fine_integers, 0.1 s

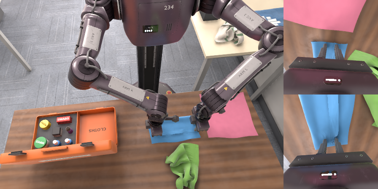R 448 -49 17, -1 0 -100, 100 0 -1, 26. L 450 162 17, 0 0 -100, 100 0 0, 26. Base. Camera 770 -135 939, -50 5 -86, 12 99 -2
44788,-4884,1740,-22247,-22172,117,2585,45046,16176,1736,-22200,-22199,36,2570,0,0,0

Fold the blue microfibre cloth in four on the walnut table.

45657,-4825,1867,-22249,-22170,101,2588,45873,16131,1753,-22239,-22181,25,2571,4,1,2
